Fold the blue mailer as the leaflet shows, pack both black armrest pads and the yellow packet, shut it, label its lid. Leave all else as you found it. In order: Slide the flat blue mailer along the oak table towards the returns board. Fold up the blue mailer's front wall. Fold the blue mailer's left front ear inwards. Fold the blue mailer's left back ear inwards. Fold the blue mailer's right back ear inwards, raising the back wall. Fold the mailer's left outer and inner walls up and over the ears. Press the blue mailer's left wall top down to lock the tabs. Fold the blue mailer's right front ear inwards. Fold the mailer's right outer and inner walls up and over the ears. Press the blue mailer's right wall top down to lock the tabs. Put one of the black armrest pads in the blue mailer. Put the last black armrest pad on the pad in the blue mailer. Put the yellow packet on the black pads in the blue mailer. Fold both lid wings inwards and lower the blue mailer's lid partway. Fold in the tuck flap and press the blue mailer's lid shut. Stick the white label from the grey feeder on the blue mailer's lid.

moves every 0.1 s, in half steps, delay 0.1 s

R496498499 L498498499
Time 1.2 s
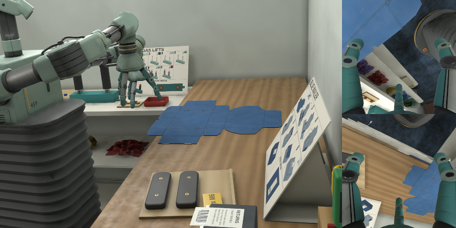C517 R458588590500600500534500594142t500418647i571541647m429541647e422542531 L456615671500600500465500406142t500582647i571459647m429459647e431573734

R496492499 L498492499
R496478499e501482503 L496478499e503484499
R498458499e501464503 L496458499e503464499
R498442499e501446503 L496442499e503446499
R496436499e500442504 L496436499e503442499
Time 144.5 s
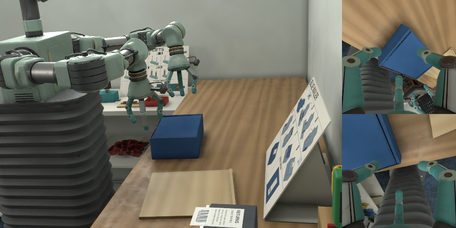C517 R463607574507599507415510449086t500449647i544525646m456526646e434549504 L496601637507595470588480457080t500548647i542476647m458476647e458557715

B473468507
B483480505
hold
hold
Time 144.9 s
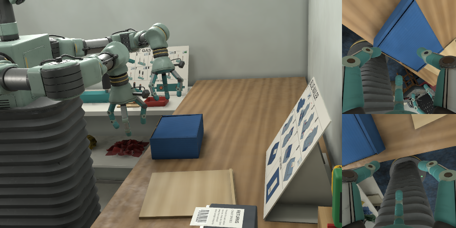C517 R455608567507599508415510448086t500449647i544525646m456526646e427549498 L487602630508595471589480459080t500548647i542476647m458476647e447558708

hold
hold
L489490493499500498500
hold
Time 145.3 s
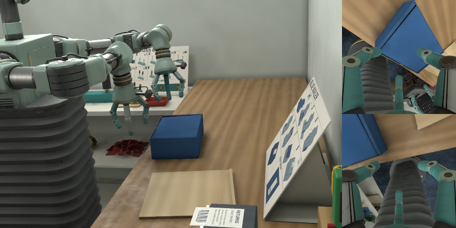C517 R456608569506600507415509447086t500449647i544525646m456526646e427549498 L488602632507595470589480459080t500548647i542476647m458476647e447557709

hold
hold
R501500502
hold
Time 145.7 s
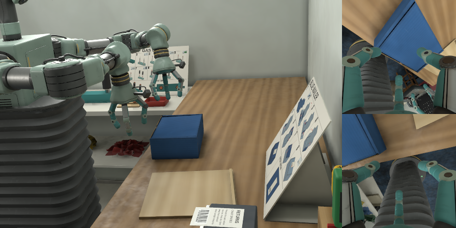C517 R455608568506600507415509448086t500449647i544525646m456526646e427549498 L488602631508595470589480459080t500548647i542476647m458476647e447557708

hold
hold
R506498448508490483500t500502500i498499500m502498500 L522500496506492498500t500497500i498501500m502501500
R518498399514480469500t500511500i490494500m509494500 L546502493514482498500t500489500i490505500m509506500
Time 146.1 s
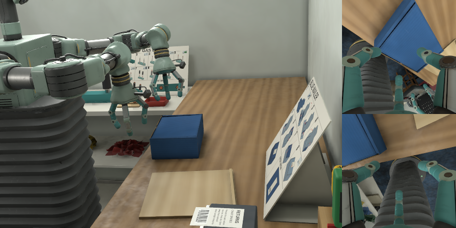C517 R456608567508599508416511447086t500449647i544525646m456525646e426549497 L488602631508595470589480460080t500548647i542476647m459476647e447557708

R526498355519474457500t500512500i489494500m510494500 L565504487520474498500t500488500i489506500m510506500
R525498345521474452500t500512500i490494500m511494500 L568504482522472498500t500488500i490506500m511506500
R525500345521478452500t500511500i491494500m510494500 L569504486522472498500t500487500i489506500m511506500
R524504349521484452500t500508498i491495498m509495498 L570506490520474496500t500496499i496502499m504502499
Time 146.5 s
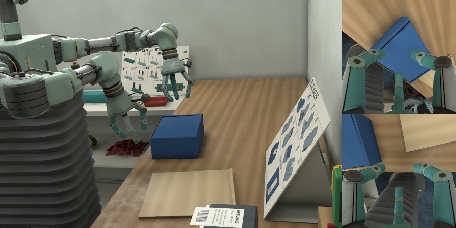C517 R460608546528594521429535439061t500462647i533519647m466519647e408553478 L499604630512598482594483470055t500535647i531482647m469482647e452555700

R527506352522494454500t500503500i498499500m502499500 L571504492520474496500t500487496i484509494m516510494
R527510352524502455500t500505499i494497499m506497499 L567506493520474496500t500497500i496503500m504503500
R528512354527512457500t500514496i484491494m516491494 L546502495t500490497i489507496m512507496
R527516352527520457500t500503499i496498499m504498499 L522500498508490498500t500502502i503498503m497498503
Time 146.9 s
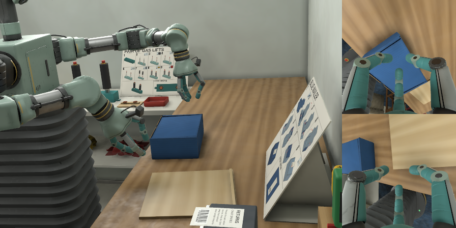C517 R467609517553577535446563444038t500473645i523513645m477513645e373560463 L512605628515599497598485484030t500524645i520489645m480489645e458551685

R528518354529530456500t500495502i504502502m496502502 Li503498502m497498502
R526520361525536457500i509505504m491505504
R521516387520536463500
R514512421513530473500t500499500 Lt500501500
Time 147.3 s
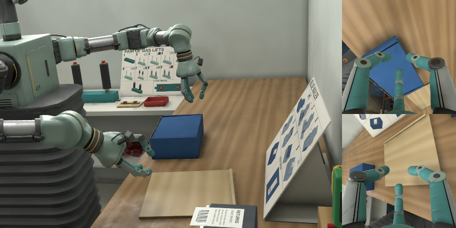C517 R472613493576556533455582465046t500469647i526515646m473515647e360562461 L513605628516599498598484485036t500526647i523487646m478487647e458550684

R511508447509526481500
R510508455506524484500
R508508456506522484500 L499498502
R508508458506522486500
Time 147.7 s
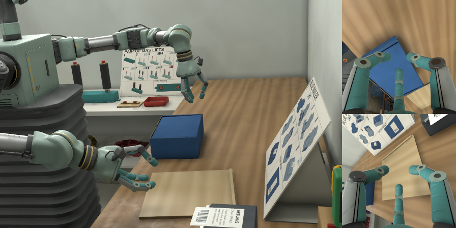C517 R474614484586546524460588475047t500469647i527516647m473516647e358563461 L513605628516599498598484485036t500526647i523487646m478487647e458550684

R507508467507518488500
R507506473505518488500e492552509
R506504479503518489500e488562510
R503504476503520491500e485572513
